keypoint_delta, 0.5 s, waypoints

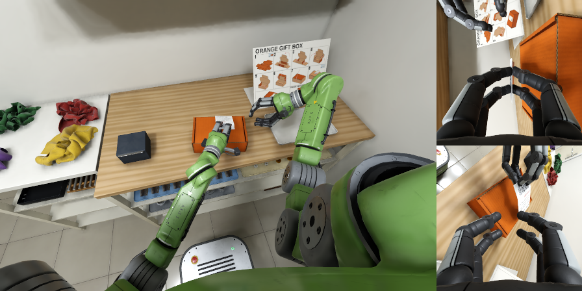R 151 514 484, -76 65 10, -56 -72 42, 26, tips 18 -21 147, 18 21 147, -18 21 147, -18 -21 147. L 27 533 447, 31 24 92, -8 97 -23, 0, tips 19 9 143, 18 -1 141, -18 -1 142, -18 9 143. Base. Head -14 56. Camera 1569, 0 83 56, 100 0 0

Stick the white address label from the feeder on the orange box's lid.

R499500499503502498498496502t500500500i500500500m500500500r500500500 L500502515499501500499501500t500485492i500523484m500525482r500476487 B500500500
